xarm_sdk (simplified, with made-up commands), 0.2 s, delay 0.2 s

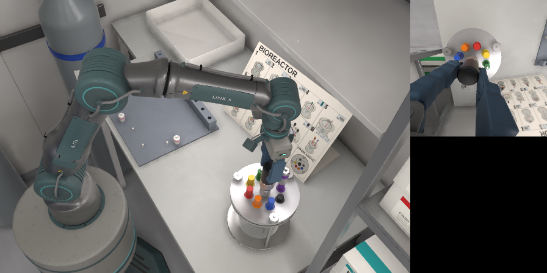R 343 -468 308, 0 0 -100, 68 73 0, 39. Base. Camera -248 -668 1223, 50 34 -80, 56 -83 0
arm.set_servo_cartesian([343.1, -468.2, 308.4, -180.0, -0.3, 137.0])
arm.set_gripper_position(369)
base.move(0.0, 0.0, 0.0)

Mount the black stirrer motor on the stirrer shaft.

arm.set_servo_cartesian([342.5, -467.3, 291.1, -180.5, -0.3, 137.0])
arm.set_gripper_position(263)
base.move(0.0, -0.1, 0.0)
